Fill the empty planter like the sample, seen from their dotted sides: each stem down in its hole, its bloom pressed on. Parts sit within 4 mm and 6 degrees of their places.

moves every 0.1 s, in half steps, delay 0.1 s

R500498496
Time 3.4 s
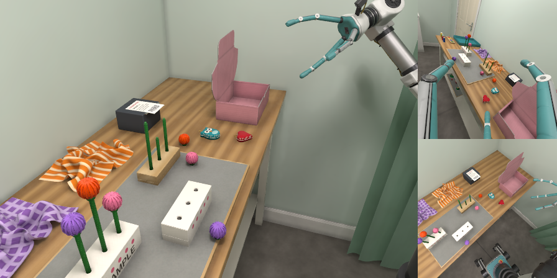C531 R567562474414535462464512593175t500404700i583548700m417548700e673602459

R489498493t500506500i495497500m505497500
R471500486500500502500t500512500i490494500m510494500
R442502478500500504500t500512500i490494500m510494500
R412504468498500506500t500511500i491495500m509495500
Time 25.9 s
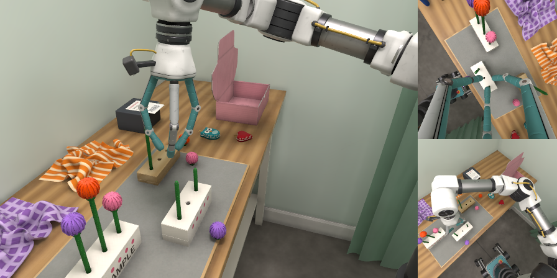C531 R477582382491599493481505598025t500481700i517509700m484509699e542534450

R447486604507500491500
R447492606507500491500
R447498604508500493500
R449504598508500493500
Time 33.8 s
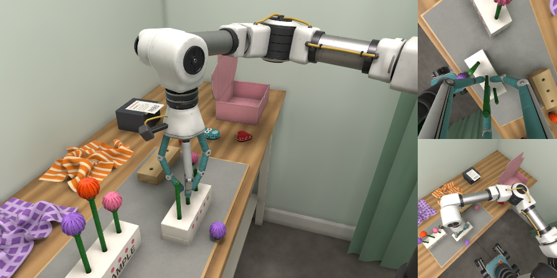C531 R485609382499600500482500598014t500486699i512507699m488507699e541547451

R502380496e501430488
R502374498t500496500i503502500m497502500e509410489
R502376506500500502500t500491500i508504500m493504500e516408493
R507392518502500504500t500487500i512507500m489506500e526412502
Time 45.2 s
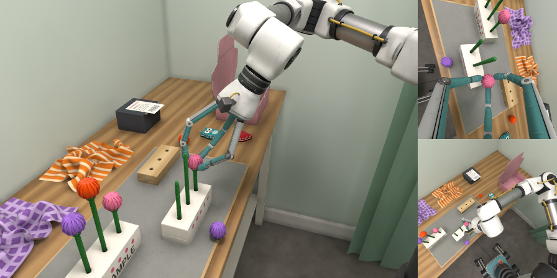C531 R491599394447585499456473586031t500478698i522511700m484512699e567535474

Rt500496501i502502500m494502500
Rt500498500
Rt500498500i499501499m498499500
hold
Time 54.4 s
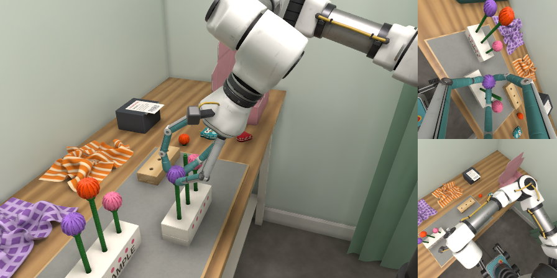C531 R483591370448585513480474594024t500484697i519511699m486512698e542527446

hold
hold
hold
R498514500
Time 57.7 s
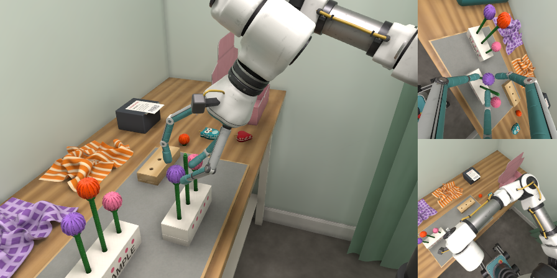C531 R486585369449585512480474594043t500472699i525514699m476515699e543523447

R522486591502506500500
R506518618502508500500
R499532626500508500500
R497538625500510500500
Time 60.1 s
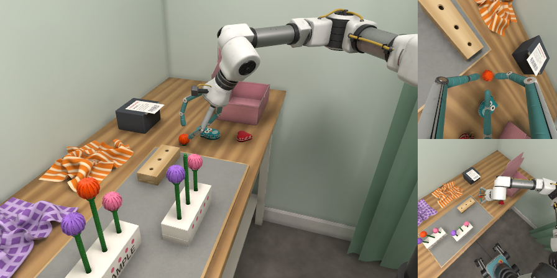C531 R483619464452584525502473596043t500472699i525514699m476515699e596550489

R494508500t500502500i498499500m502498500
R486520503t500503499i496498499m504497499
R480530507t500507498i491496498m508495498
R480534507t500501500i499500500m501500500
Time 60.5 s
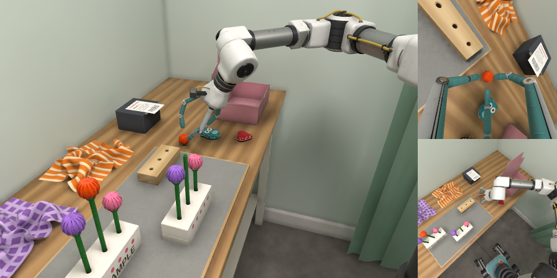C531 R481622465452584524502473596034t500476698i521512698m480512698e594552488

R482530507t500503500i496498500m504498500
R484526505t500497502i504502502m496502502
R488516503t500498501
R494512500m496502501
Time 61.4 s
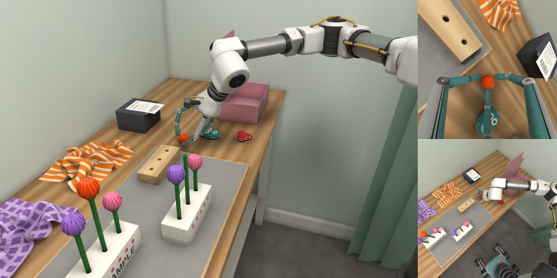C531 R478628467452584525502473596038t500474700i522513700m478513700e592554488

Rt500505500i495497500m505497500
Rt500505500i495497500m505497500
Rt500505500i499500500m501500500
Rt500504499i494497498m506497498
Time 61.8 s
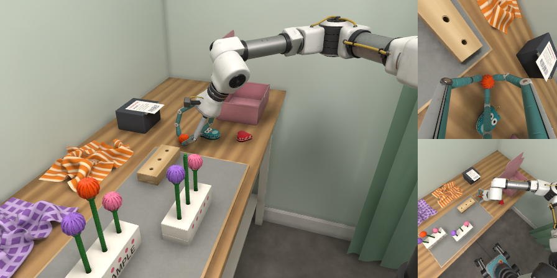C531 R478628466452584525502473596028t500480700i519511701m482510701e592554488

Rt500506497i489494495m511494495
Ri489493496m511493496
Rt500506498
Ri490495497m510495497
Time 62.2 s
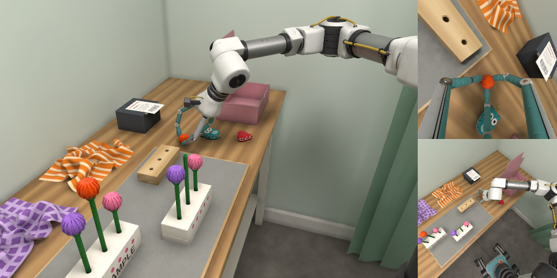C531 R478628467452584525502473596026t500480699i518510699m483509699e592554488

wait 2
R500476498t500510497i486493495m514493495
R501454492t500511497i485492495m515493495
R506428470500494500500e506468504
R512416441500488500500m515492495
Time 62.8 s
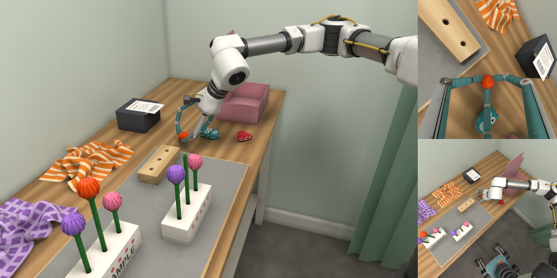C531 R478624466452584524502473596026t500481699i517510699m483510699e592552488

R514410417500482500500
R517414403500478500500
R519418394500474500500
R518422392500470500500
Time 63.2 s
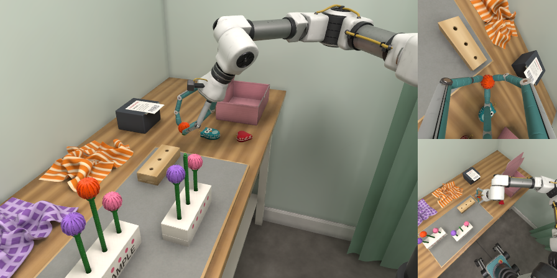C531 R480611454449584520493473596026t500481699i517510699m483510699e591547488

R520424390500468498500
R518426390500468500500
R518430386500468500500e475464486
R518430386500468500500
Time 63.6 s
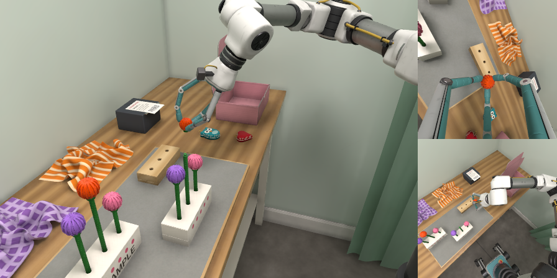C531 R483597434447584510475473593026t500481699i517510699m483510699e587541486

R518432384500470500500
R516436385500472500500
R514440385500476500500
R514446389500480498500
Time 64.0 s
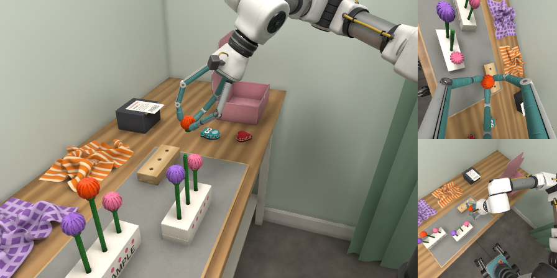C531 R486585414445584500458472587026t500481699i517510699m483510699e580534482

R511458401
R508470417500492500500
R504484440
R501492460
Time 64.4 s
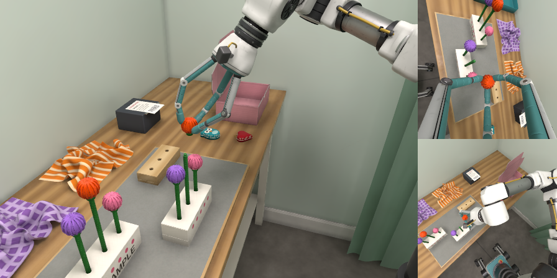C531 R488578396446584496450473582026t500481699i517510699m483510699e570528475

R500498476
R501500486
hold
hold
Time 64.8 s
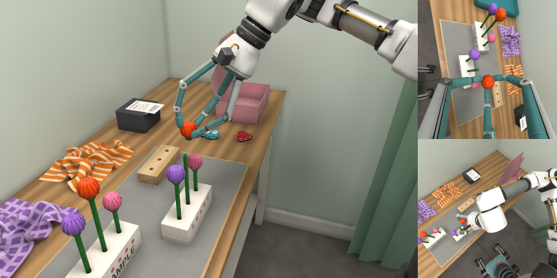C531 R488577390446584495450473582026t500481699i517510699m483510699e567527472

hold
R497498482
R494498468
R491500457e472490476
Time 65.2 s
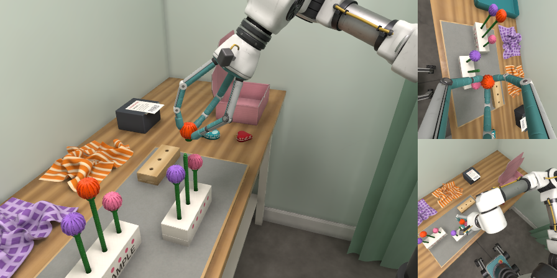C531 R488577389446584495449473582026t500481699i517510699m483510699e566527472

R491502459e474492478
R494506468e483498487
R498508478e489504493
R499508490e498504500
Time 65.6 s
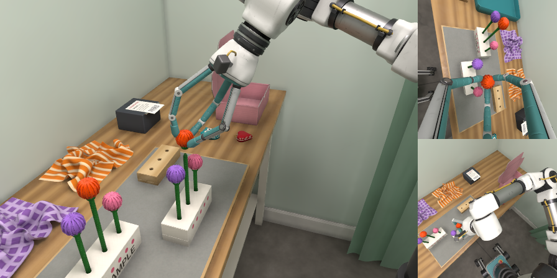C531 R487578382446584495450473582026t500481699i517510699m483510699e561525467

R502510494
R502510496
R500510498
R500508498
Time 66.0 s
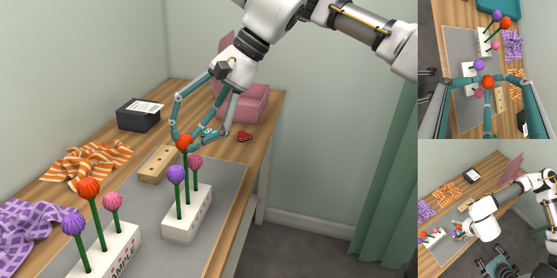C531 R487580382446584495449473582026t500481699i517510699m483510699e560525467

R500508498
R502506496
R502502496
hold
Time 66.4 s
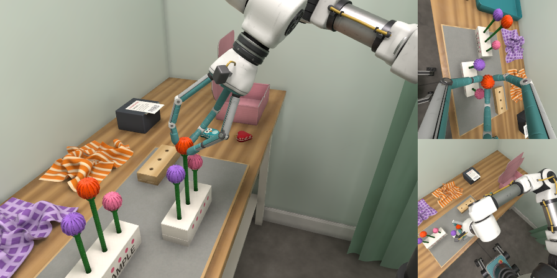C531 R487582382446584495450473582026t500481699i517510699m483510699e560526467

hold
R502502496t500512496i481490493m519491493
R502506496t500521492i470484487m530484487
R504510496t500525490i465481483m535481483
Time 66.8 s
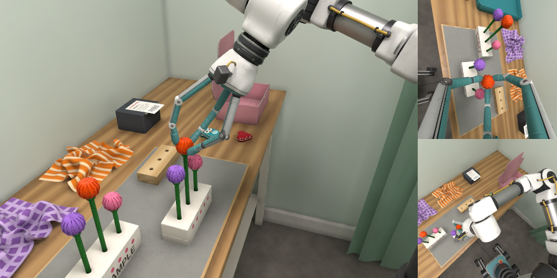C531 R487582382446584495450473582025t500482699i517510699m484510699e560526467

R504516498500500498500i464480483
R504520498t500523492i464480484m534479484
R504524498m533478484
R502528498i463481483m532477484
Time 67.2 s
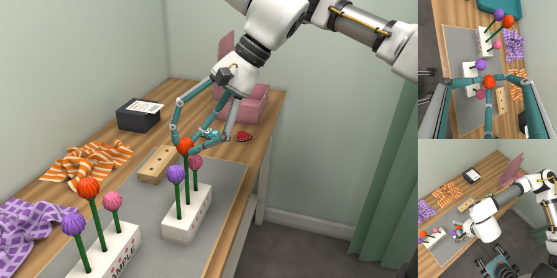C531 R487582382446584494450473582024t500484697i519511699m486512698e560527467

R502530500t500523491i463479483m531478484
hold
hold
hold
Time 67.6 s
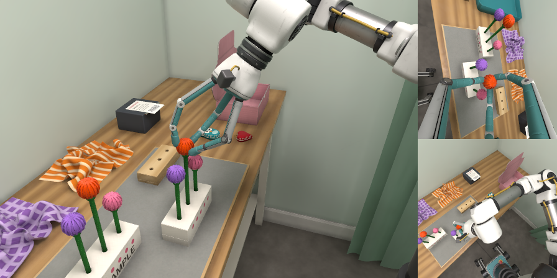C531 R488583382445583494450473582025t500486696i521511699m488515698e560527467

R500516500
R498508500t500516495i466482487m524478489
R498502498502500496500t500513497i470484489m520480491
R498496498t500511498i473486491m517482493
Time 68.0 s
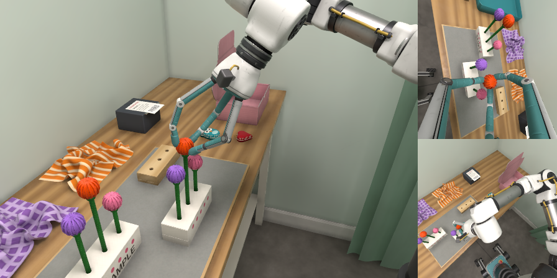C531 R487583382445584494450473582025t500486696i521511699m488515698e561527467

R500494498t500510497i476488492m515484493
R500494498t500510497i479490494m515487494
Ri482491494m515489494
Rt500510497i483492495m515491494
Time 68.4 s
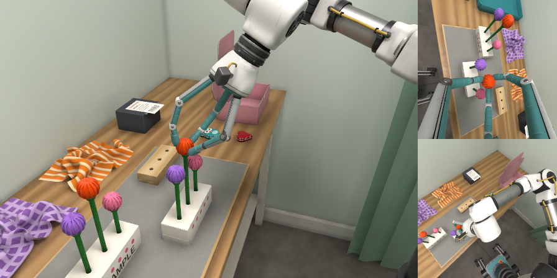C531 R487582382446584495450473582025t500483698i520510699m486512699e560527467

Ri484492495
Ri485492496m514492495
hold
Rt500507498i489493497m510494496
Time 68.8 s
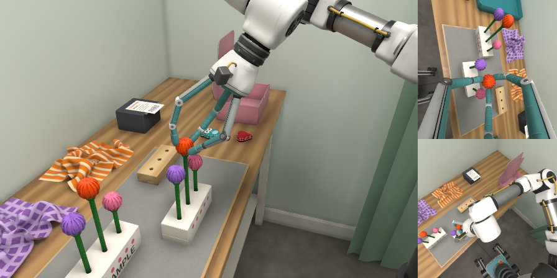C531 R487582382446584495450473582026t500483698i520510700m486512699e560527467

Rt500502500i496498499m503498499
Rt500499500i500501500m499500500
Rt500499500i501501500m499500500
Rt500498500i501501500m499501500
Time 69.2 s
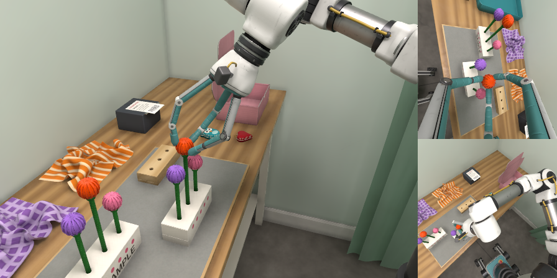C531 R487582382446584495450473582029t500482698i521511700m484513699e560526467

Rt500498500i502501500m498501500
Rt500494500i504503499m494503500
Rt500494501i503502500m493502500
Rt500494501i501502500m494500500
Ri500501500
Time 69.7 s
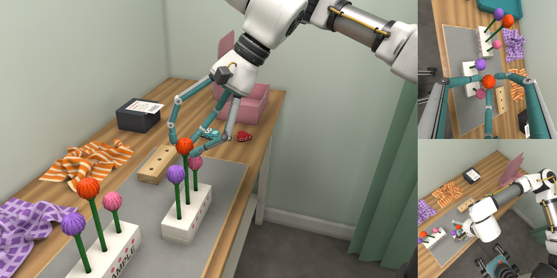C531 R487582382446584495450473582039t500476698i525513700m479516699e560526467

hold
Rt500499500
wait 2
R510482497
R522462498t500497500i502502500m497501500
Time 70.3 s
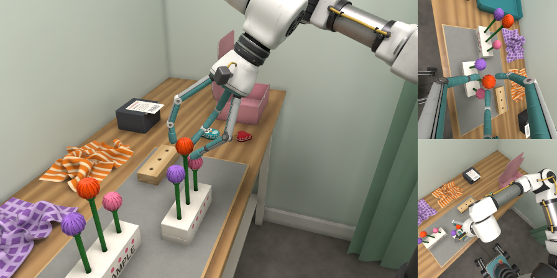C531 R487582382446584495450473582043t500472699i525514700m476515699e560526467

R534434500t500491500i507504500m492504500
R538418501t500487500i511506500m489506500
R526414500
R512424499
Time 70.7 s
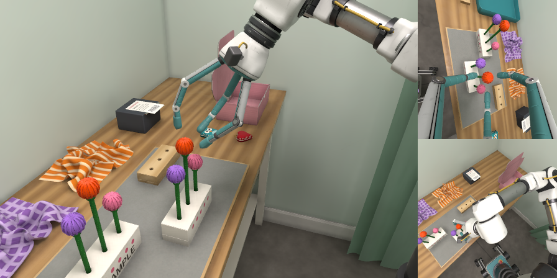C531 R492573382446584495450473582059t500463699i531518700m469518699e563522468

R502444496
R498460496
R500476496
R500486496
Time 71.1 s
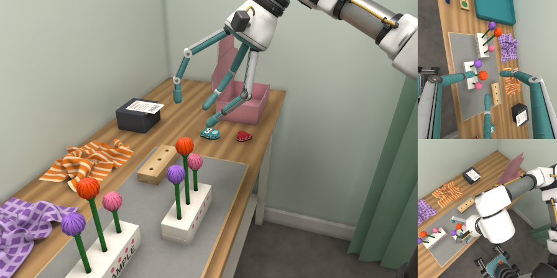C531 R493562382446584495449473582069t500459699i536520700m465521699e565517467

hold
hold
hold
R502498498
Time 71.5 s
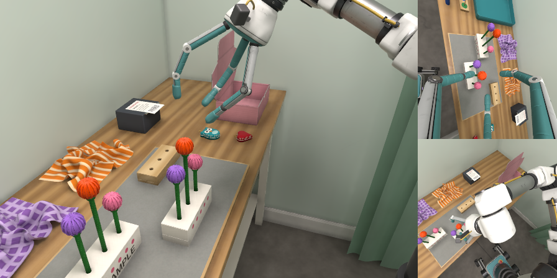C531 R493560382446584495449473582069t500459699i536520700m465521699e565516466

hold
hold
hold
hold
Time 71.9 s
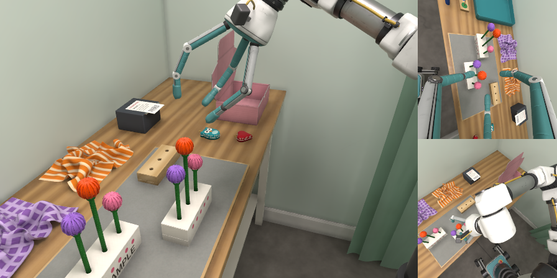C531 R493560383446584495450473582069t500459699i536520700m465521699e565516466

hold
